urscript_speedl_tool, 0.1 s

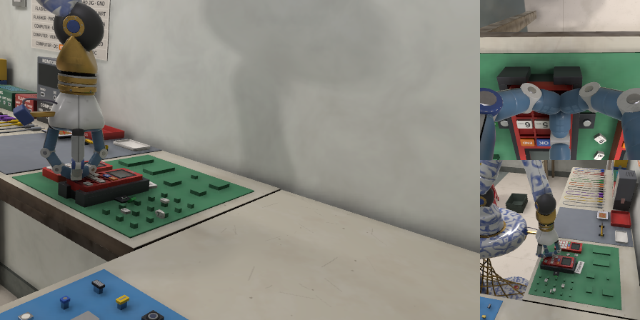R -258 236 658, 1 100 0, -43 1 90, 0, tips 0 -7 133, 6 4 133, -7 4 133. Base. Camera 1122, 3 24 97, 99 -13 0

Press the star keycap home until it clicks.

speedl(in_tool([0.000, 0.000, 0.000, 0.00, 0.00, 0.00]), a=5)
rq_move(255)
set_thumb([0.000, 0.011, -0.001])
set_index([-0.010, 0.000, -0.002])
set_middle([0.010, 0.000, -0.011])
set_base([0.000, 0.000, 0.00])
